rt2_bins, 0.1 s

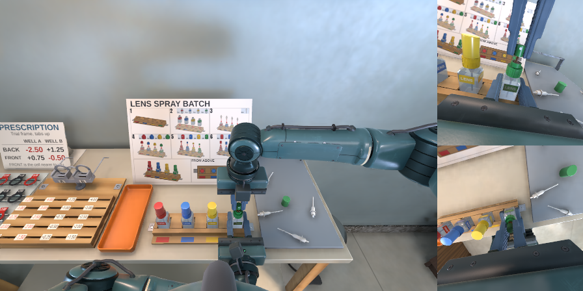R 403 -52 916, -2 0 -100, 1 -100 0, 13. L 406 -52 849, 100 2 -7, 2 -100 0, 31. Base. Head 0 40. Camera 114 0 1362, 76 0 -64, 0 -100 0

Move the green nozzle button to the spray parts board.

0 128 126 139 128 128 128 239 128 128 128 128 128 128 202 128 128 128 128 128
